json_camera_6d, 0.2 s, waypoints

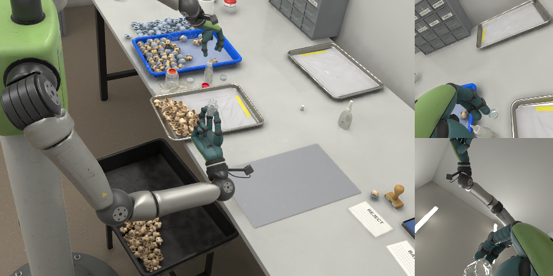R 14 -73 1521, 5 -88 -48, -49 -44 76, 24, tips 15 26 125, 24 65 126, 6 65 126, -10 43 56, -22 42 51. L 17 -326 1964, -1 82 57, -68 41 -61, 52, tips 15 -14 124, 24 -80 126, 6 -80 125, -10 -40 66, -21 -39 60. Camera 1233, 8 -75 -65
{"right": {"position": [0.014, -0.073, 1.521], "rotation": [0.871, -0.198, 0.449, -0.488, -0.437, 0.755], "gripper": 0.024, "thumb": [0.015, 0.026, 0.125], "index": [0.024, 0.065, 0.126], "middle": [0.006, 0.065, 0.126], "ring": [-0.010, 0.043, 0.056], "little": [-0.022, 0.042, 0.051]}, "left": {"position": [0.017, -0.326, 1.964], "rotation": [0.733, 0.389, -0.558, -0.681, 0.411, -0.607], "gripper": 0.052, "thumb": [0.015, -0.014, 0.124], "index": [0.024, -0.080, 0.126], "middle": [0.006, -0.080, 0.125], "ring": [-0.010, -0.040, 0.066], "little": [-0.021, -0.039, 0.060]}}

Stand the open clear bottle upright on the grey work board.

{"right": {"position": [0.014, -0.073, 1.521], "rotation": [0.873, -0.200, 0.445, -0.486, -0.438, 0.756], "gripper": 0.008, "thumb": [0.016, 0.044, 0.120], "index": [0.023, 0.056, 0.123], "middle": [0.006, 0.055, 0.122], "ring": [-0.010, 0.042, 0.056], "little": [-0.021, 0.042, 0.051]}, "left": {"position": [0.014, -0.305, 1.909], "rotation": [0.700, 0.323, -0.636, -0.713, 0.367, -0.598], "gripper": 0.052, "thumb": [0.015, -0.014, 0.124], "index": [0.024, -0.080, 0.126], "middle": [0.006, -0.080, 0.125], "ring": [-0.010, -0.040, 0.066], "little": [-0.021, -0.039, 0.059]}}
